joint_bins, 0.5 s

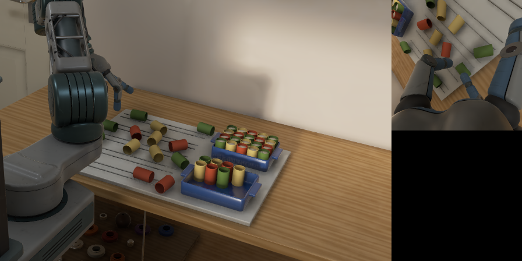R joints 4 -48 43 84 59 66 -95, 566 98 86, -4 -53 -85, 6 85 -53, 32, tips 0 -25 157, 124 0 138, 0 25 157, -124 0 138. Torso joints 535. Base. Camera -736 -620 764, 85 29 -44, 37 -93 9

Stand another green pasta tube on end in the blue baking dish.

99 155 148 106 149 129 110 50 128 128 128 128 128 128 128 128 128 128 128 128 128 128 128 128
